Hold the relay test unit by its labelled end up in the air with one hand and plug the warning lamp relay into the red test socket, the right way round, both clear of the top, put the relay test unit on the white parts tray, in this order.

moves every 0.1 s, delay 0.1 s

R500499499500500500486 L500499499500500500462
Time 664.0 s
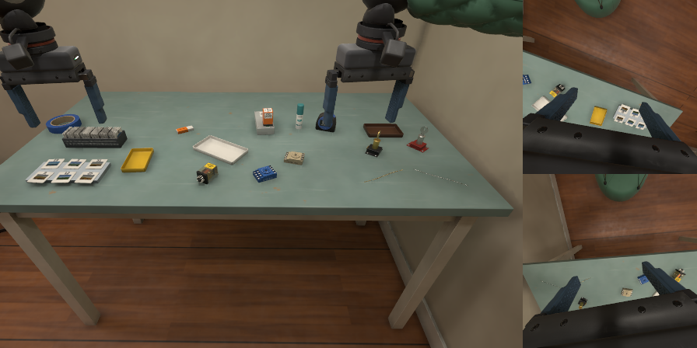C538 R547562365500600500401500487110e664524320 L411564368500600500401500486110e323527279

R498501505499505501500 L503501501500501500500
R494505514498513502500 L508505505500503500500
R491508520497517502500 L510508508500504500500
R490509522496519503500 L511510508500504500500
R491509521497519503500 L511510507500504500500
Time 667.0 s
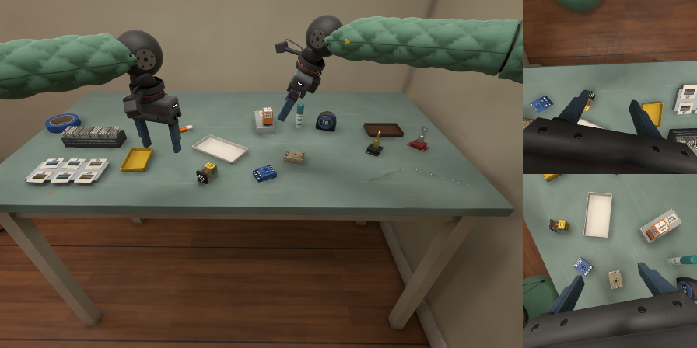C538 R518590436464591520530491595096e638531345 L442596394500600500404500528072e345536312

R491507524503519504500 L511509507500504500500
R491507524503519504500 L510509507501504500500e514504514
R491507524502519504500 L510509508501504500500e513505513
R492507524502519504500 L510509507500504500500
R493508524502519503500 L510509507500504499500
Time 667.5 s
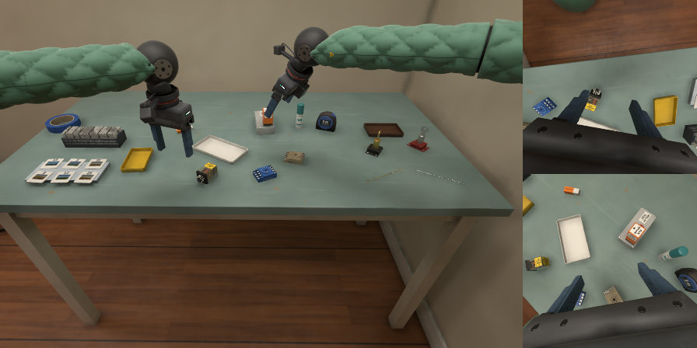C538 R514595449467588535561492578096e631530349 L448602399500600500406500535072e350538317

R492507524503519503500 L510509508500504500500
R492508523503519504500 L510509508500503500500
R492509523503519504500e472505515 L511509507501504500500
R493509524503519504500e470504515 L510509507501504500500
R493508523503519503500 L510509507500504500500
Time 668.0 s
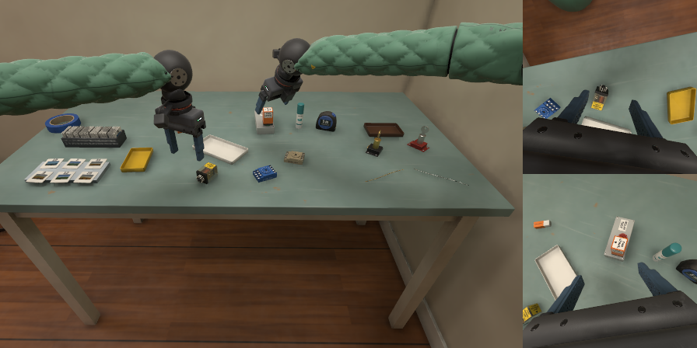C538 R510600463476584549586494552096e620530354 L454607403500600500409500542072e356541322

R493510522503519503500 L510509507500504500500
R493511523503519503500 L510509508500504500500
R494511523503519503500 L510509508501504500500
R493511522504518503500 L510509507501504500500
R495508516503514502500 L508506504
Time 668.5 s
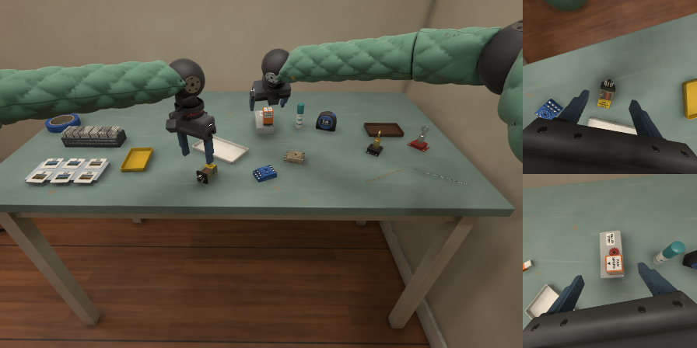C538 R507607476490580559598499518096e607532360 L459613408500600500413500549072e361544327

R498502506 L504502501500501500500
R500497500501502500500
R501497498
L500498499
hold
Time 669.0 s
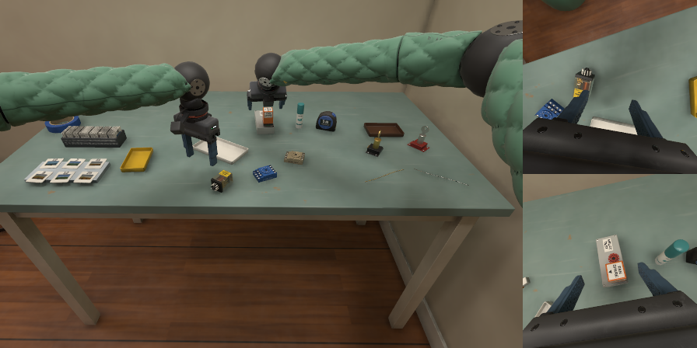C538 R506608479495579561600500509096e601534363 L461615409500600500414500550072e363545328

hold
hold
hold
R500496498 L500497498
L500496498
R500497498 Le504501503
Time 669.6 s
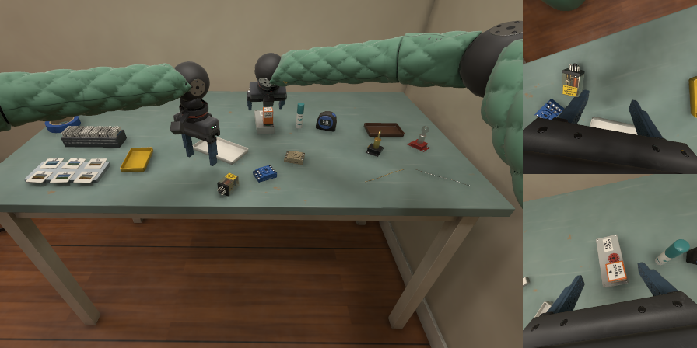C538 R506608479495579561600499509096e601534362 L461615409500600500414500550072e364545328

hold
hold
R501510502 L514501488
R500520506 L529501477
R500525507 L535502473
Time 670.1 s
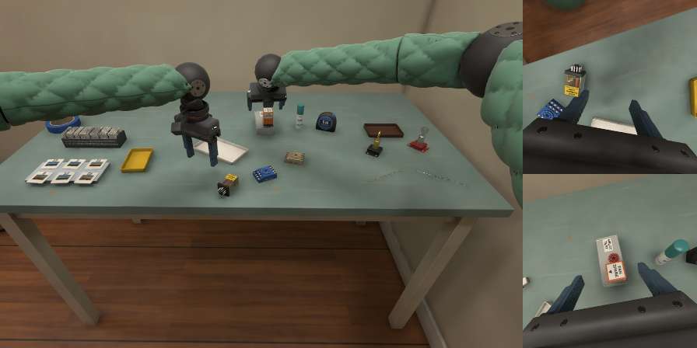C538 R506610480495579561600499509096e601535363 L463615407500600500414500550072e364545329

R501523506e484520507 L534503474e517503511
R501521503e485517506 L523513481
R500518502 L513524489
R499515501 L504530495
R499513500 L500529498
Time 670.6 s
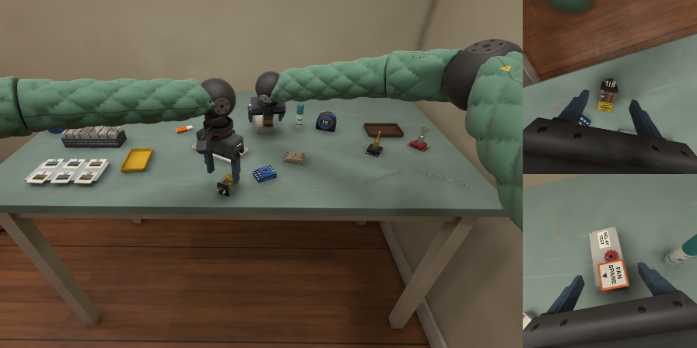C538 R506623483495579561600500509096e597541365 L477621396499600500414499550072e369547333

R500510500 L499522499500500499500
R500507500 L500514499
L500507498
hold
hold
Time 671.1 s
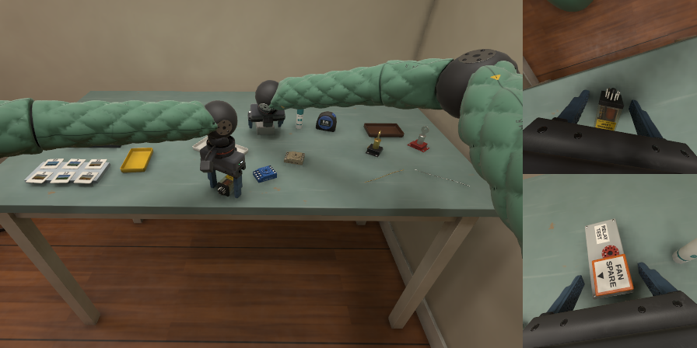C538 R506629483495579561600500509096e596545365 L477633396500600500414500550072e370553333

hold
hold
R500499499
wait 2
R499498499
hold
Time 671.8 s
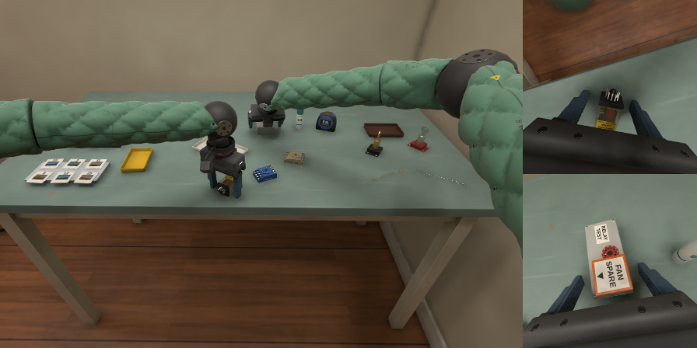C538 R506629483495579561600500509096e596545365 L477633396500600500414500550072e370554333

hold
hold
R500498498500500500460 L500499499500500500460
R500498498500500500460 L500499499500500500460
R500498499500500500460 L500498499500500500460
R500498499500500500460 L500498499500500500460
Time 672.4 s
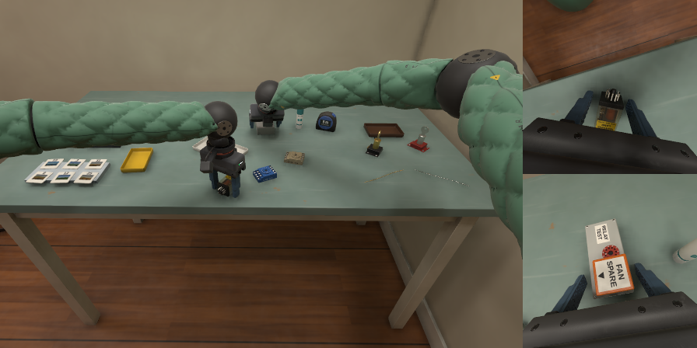C538 R505629483495579561600500509075e596545365 L477633396500600500414500550049e370554333

R500499499500500500490 L500498499500500500490
R500499499500500500490 L500498499500500500490
R500499499500500500490 L500498499501500500490
hold
L500499499500500500500
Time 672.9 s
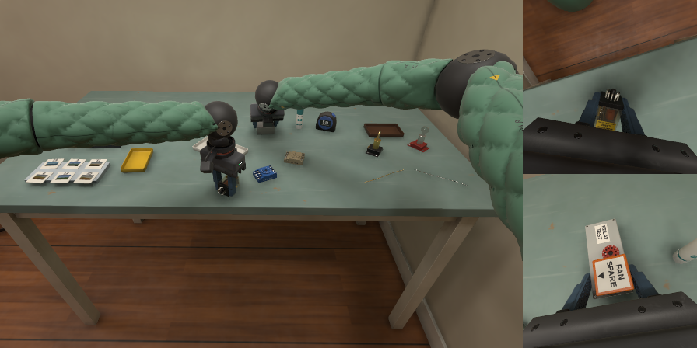C538 R506629484495579561600500509064e596545365 L477633396500600500414500550034e370554333

hold
hold
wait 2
R499484498500496500500 L500480500501500499500
R499471498500492500500 L501463500502501498500e499486499
R500467494501490501500 L504459501505501497500e498483498
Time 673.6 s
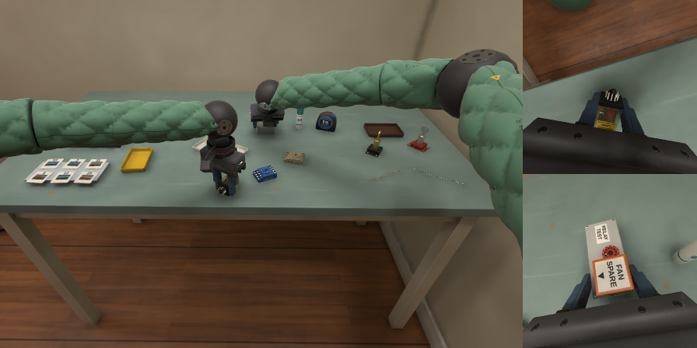C539 R505627483493579561599499511064e597544365 L477630396501600500414500550034e369552332

R502474488501488501500 L508464502508501495500e498490498
R503484483500485500500 L513472504511502493500e494499496
R504491480500483500500 L516476507513503491500e494502496
R506498477500481500500e522509493 L517478508514503490500
R507499476500481500500e521509493 L518477508515503489500
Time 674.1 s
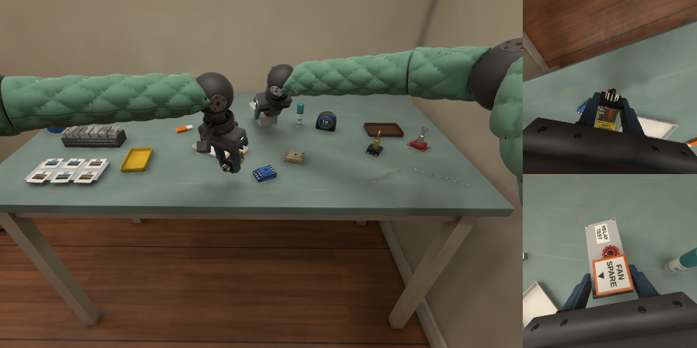C538 R506616477478579557593500536064e609539361 L482612398511598516415501553034e366545330

R506498474500481500500e520511493 L519476506515503489500
R506498473500480500500e521515492 L517476506515503489500
R506498474500481501500e518514493 L517475507515503489500
R507499474500481501500e517516493 L518475507515503489500
R506498474500481500500 L517477506515503490500
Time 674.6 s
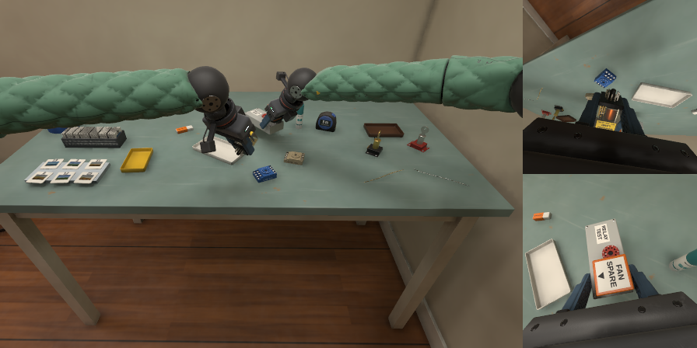C538 R510617464459579546575500566064e623542355 L492600403531586541419502558034e361546327

R506497474500481500500 L517476506515503490500
R506499473500481500500 L517475505515503489500
R507499473500480501500 L515476505514503489500
R507498473500480501500 L509484502509502493500
R507498473500481500500 L503494500
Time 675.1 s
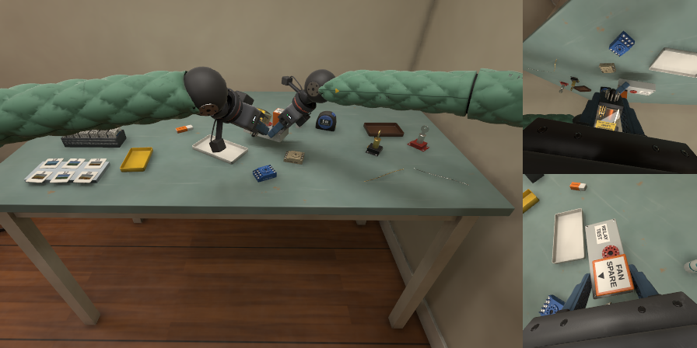C538 R514616451446579529547500588064e635549349 L501588407548565559422500563034e359552326

R507498472500481500500
R507498473500481500500
R507499473500481500500
R507498474500481501500e502511498
R509499473500480501500e501511500
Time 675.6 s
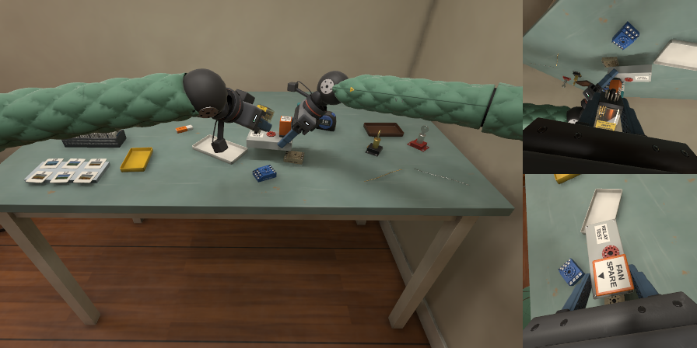C538 R518616437439579508513499599064e642556344 L502587407550562560423500564034e358553326

R509498472500480500500
R508500472499481500500
R508496474499481500500
R509499472499480500500
R509499472500481500500
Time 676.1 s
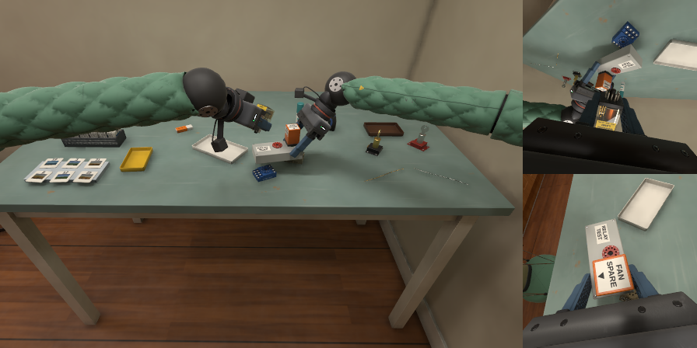C538 R523616423440579486477500597064e645559341 L502586407550562560423500563034e358553326

R509498473500481500500
R510498473499480500500e497503502
R510498473499481500500
R509498474500481500500
R510498474500480500500
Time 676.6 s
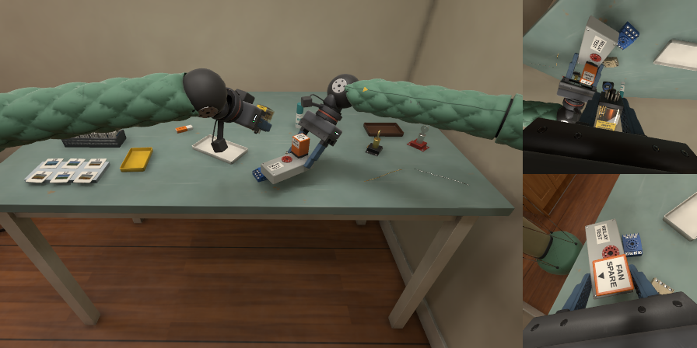C538 R528616409449579466444500583064e647560339 L502586407550562560423500563034e358553326

R511498474499480499500
R511499474499481499500
R510500474499481500500
R510503477499481500500e494501505
R508508481500481500500
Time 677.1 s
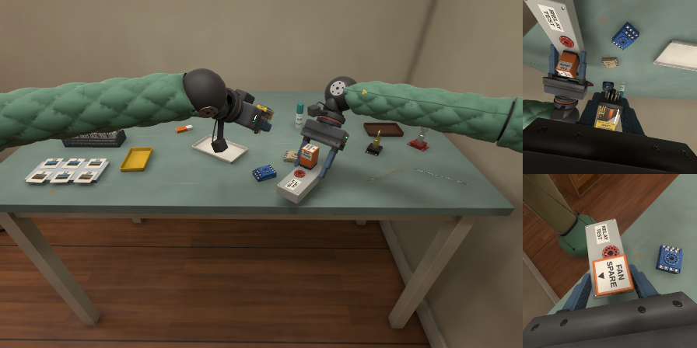C538 R534617396464579450419499558064e648561339 L502587407550562560423500563034e358553326

R506516487500481499500
R503522494499483499500
R501522497499488500500
R500517498500494500500
R501507499
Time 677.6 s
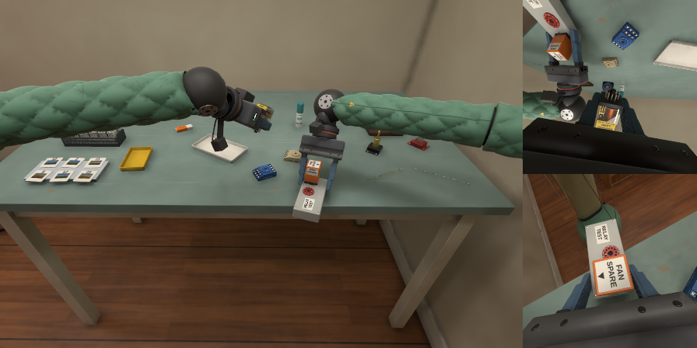C538 R537625390481579441405500530064e644563342 L502586407550562560423500563034e359553326

R500500499
hold
hold
R499500499
hold
R499501499500500500518
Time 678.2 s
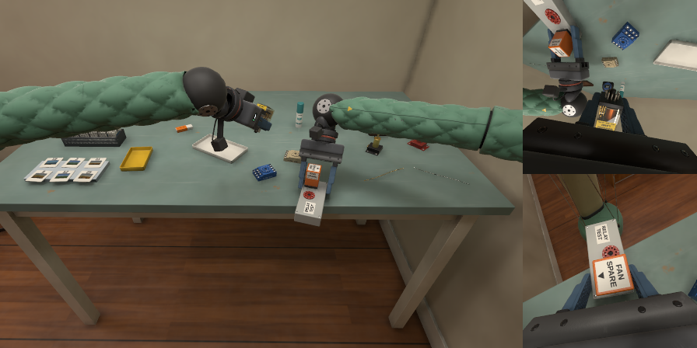C538 R537627390482579441404500529064e644564342 L502586407550562560423500563034e359553326

hold
hold
hold
R500488501
R502470506
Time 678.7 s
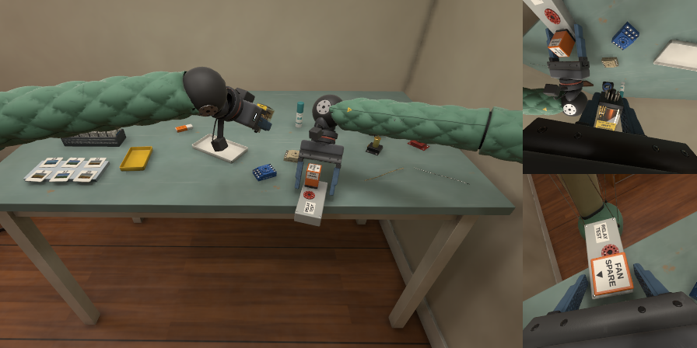C538 R537628390482578441404500529082e644564342 L502586407550562560423500563034e359553326

R502457510
R501453511e492482507
R498453510500502499500
R495450509500505500500
R492449507500507500500
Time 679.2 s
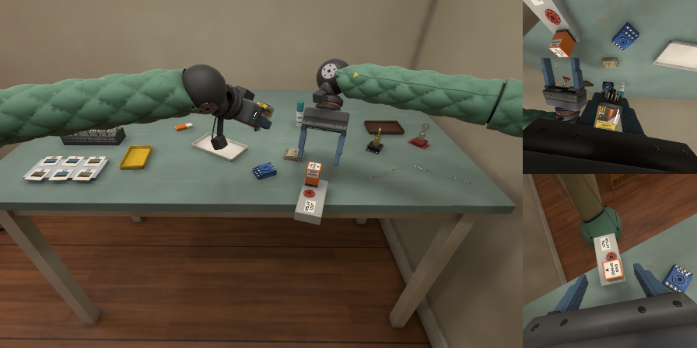C538 R538604396481579441405500531082e643555343 L502585407550562560423500563034e359552326

R490450505500508500500e490483507
R488450504499508500500e491482506
R487451505499509500500e489483507
R483456507499509500500e487485508
R478464510500509500500
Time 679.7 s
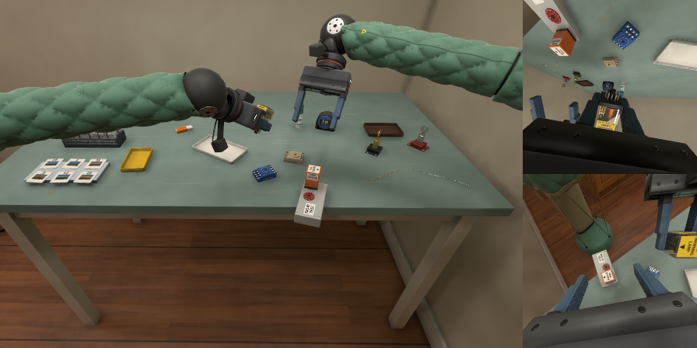C538 R532580400472578444411500545082e641546344 L502586407550562560423500563034e358552326

R471473515500509500500
R463483519499509501500
R459492520499509501500
R457496522500509500500e462498521 L499498499
R466498517501507500500e468499517
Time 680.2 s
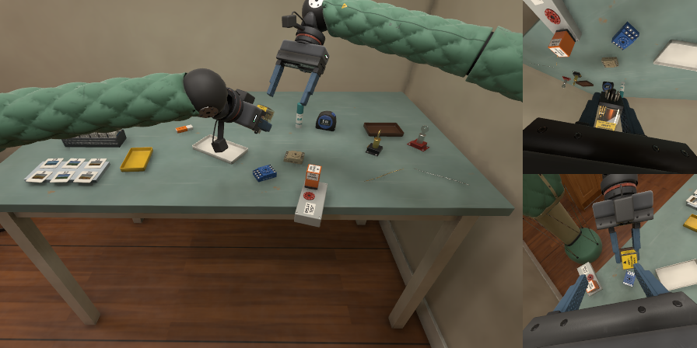C538 R514570409463577449420501559082e630542351 L502586407550562560423500563034e359553326

R481498508501504500500e479501511
hold
L501498498
hold
hold
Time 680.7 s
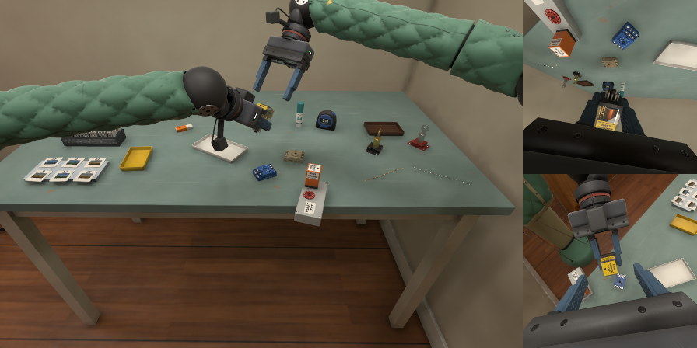C538 R507569413460578451423500563082e623539355 L503586407550562560423500563034e359553326

R499499499 L499498499
hold
hold
R499498498
L499499499
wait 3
R495508494500500500472
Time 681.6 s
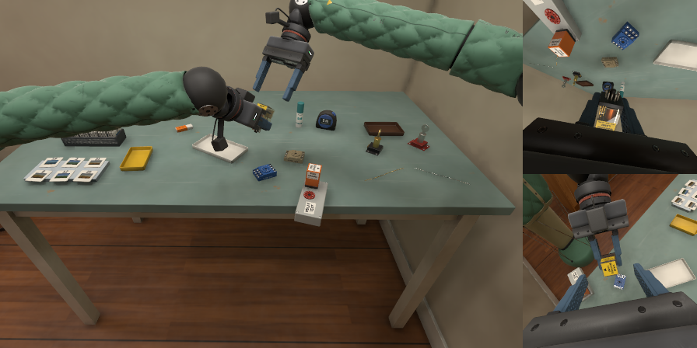C538 R507569413460578451423500564082e623539355 L502586407550562560423500563034e359553326

R490517489
R489520487501500499500
R490516488
R492512490
R494509492
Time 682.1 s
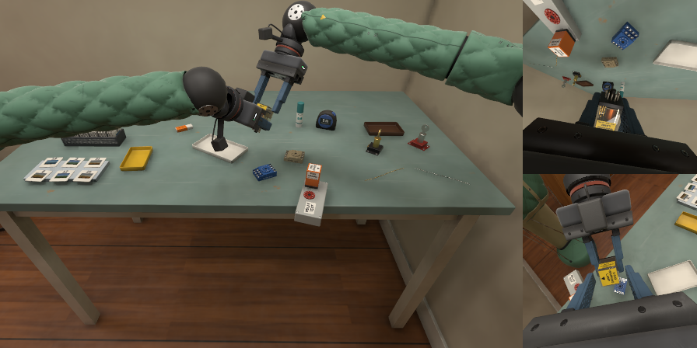C538 R503577409461578452423500563054e623543355 L502586407550562560423500563034e359553326

L500498498
R499500498
hold
hold
R499498499500500500460
R499498499500500500460 L499498499
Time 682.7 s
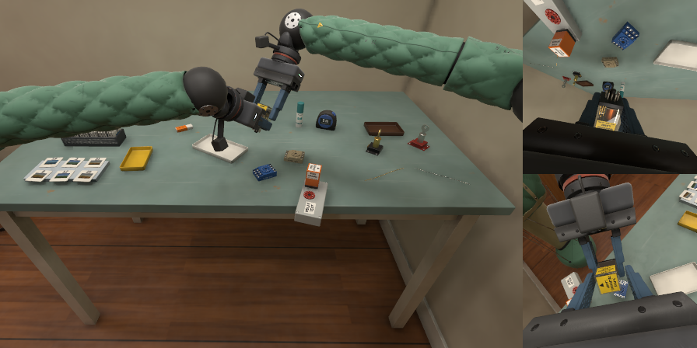C538 R502580407461578452423500563054e624544355 L503586407550562560423500563034e359553326

R499498499500500500460
R500499499500500500460
R499499499500500500490
R499498499500500500490
R499498499500500500490
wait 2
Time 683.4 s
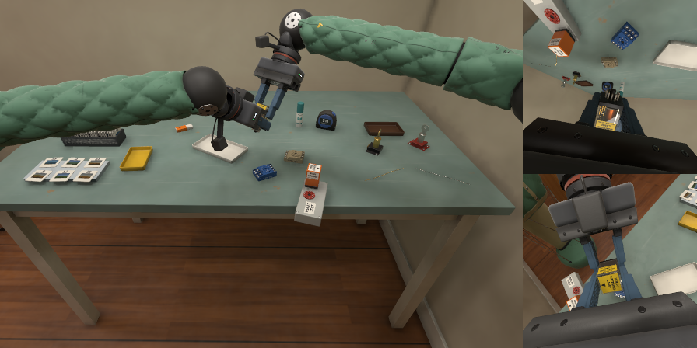C538 R502580407461578451423500563034e624544355 L502586407549563560422500563034e359553326

hold
hold
L501498498501501500526
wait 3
L499499498500500500500
hold
L495493493
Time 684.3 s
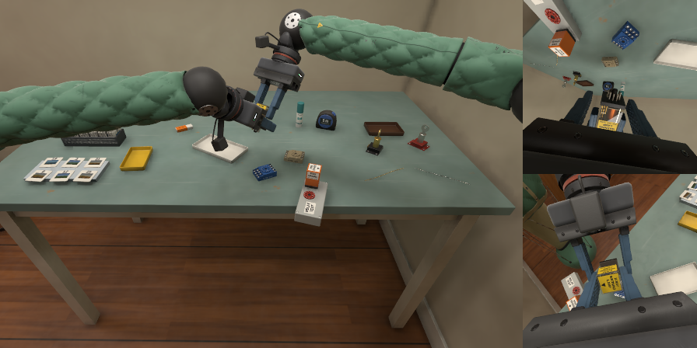C538 R502580407461578451423500563034e623545355 L503586407550562560423500564060e359553326

L487483482501500501500
L487484475504501503500
L495496474507502507500
R503498498502500499500 L505510477510502510500e504502504
R510499497505500497500 L511517480513502512500e510504509
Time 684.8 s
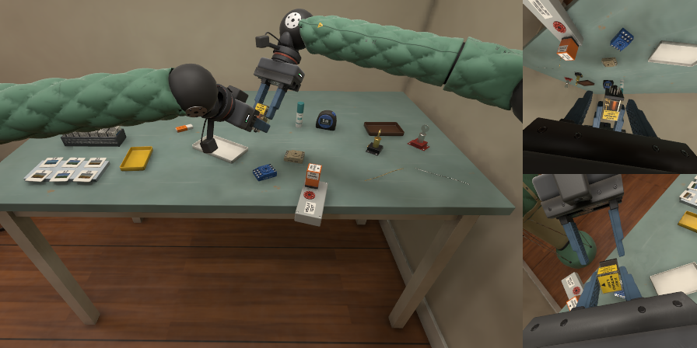C538 R502580407461578452423500563034e624545355 L499581399547561563424492564060e354550322

R515498495507499496500e506492496 L514520479514503513500
R516497494507499495500 L514521478514503513500
R515494494507499494500 L513519478515502513500
R515497494507499494500 L512521478514502513500
R515496495507498494500 L513519479514502513500
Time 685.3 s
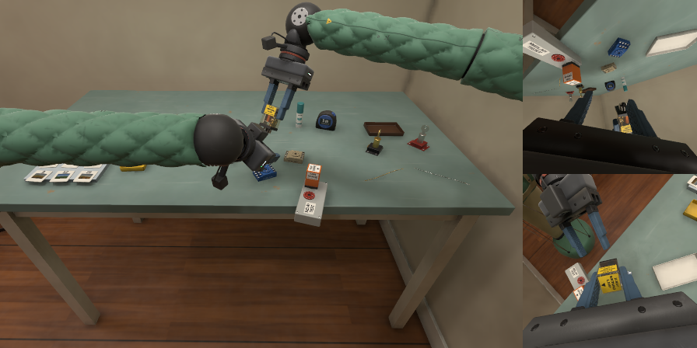C538 R509580405468586460422499563034e629540351 L505593388537553576433459561060e361553328

R516496495507499494500 L514521478514503513500
R515497495507499494500e501498499 L514520478514503513500e524510515
R515496495508499495500e504493496 L513520478514502513500e527508515
R515496494508499495500 L513519478515502513500e529510516
R516496494507499495500 L513519478515503513500e531510515
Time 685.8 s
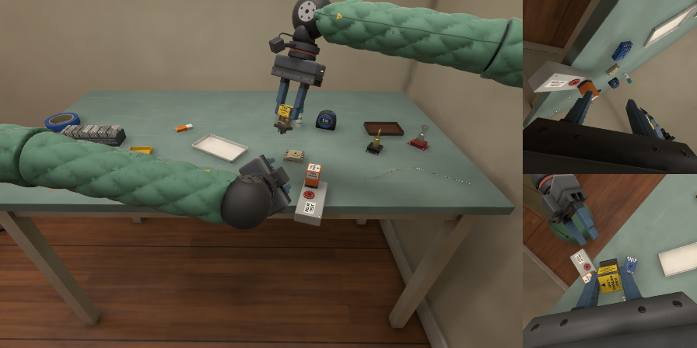C538 R518579403478593472420499561034e635535347 L513604377530540587449430550060e374557336

R515497495507498494500 L514519478514503513500e531509515
R515496495507498494500 L513519480514502513500e533508515
R515495495507499494500 L512520482514502513500e533508514
R515496495507499495500 L512519485514502512500e533509512
R515496494507499494500 L512519488514503513500e531507511
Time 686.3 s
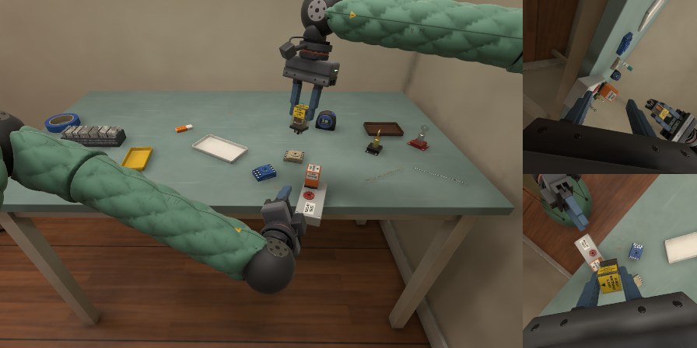C538 R526578401488598484419499559034e640531342 L520615366526522594471409530060e391562345

R515495495507499494500 L510519491514503513500e530503510
R515496494507499494500 L509520493514502513500e527510508
R515495495507499495500 L510518494514502512500e521521504
R511496496506499496500 L507514495511502510500e509525500
R505497497 L503506497e497521497
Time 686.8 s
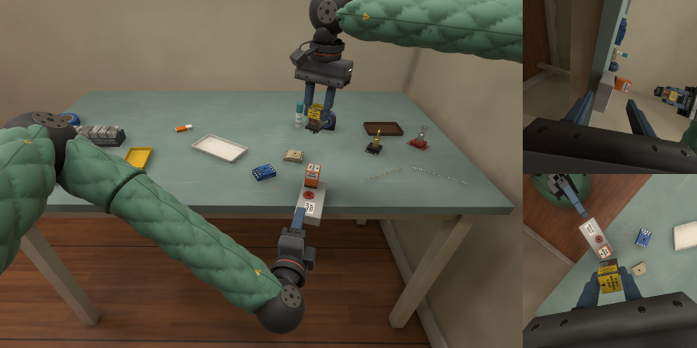C538 R535577399498600497418500557034e645527338 L526626362528503596495400505060e407567349

L500501498501500501500e495513497
L499499499e497504499
Le499503499
hold
hold
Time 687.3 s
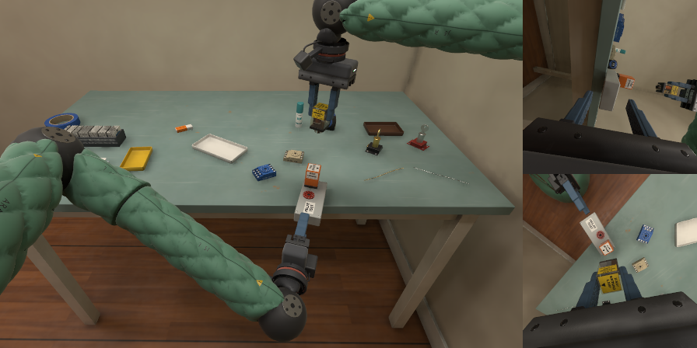C538 R537576398500600500417500556034e647527336 L527628361529500596500400500060e406572349

hold
hold
R498498499 L498499499
hold
R498498499
hold
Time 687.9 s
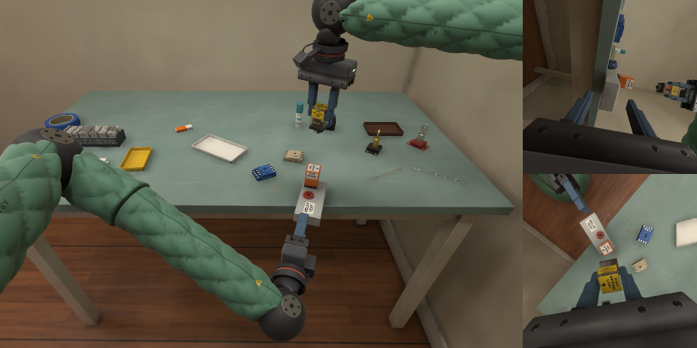C538 R536576398500600500417500556034e646527337 L526628361529500596500400500060e406573349

hold
L503498511
L506499523
L507499528e501495501
L508498527e503493502
L507498522e503494502
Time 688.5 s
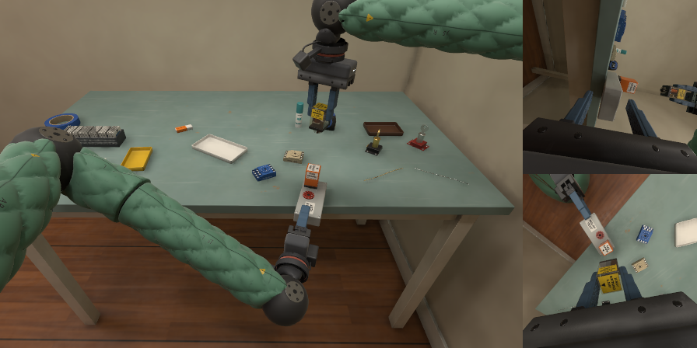C538 R536576398500600500417500556034e646527337 L529629370528500596500400500060e406571349

L504498516
L502498509
hold
hold
hold
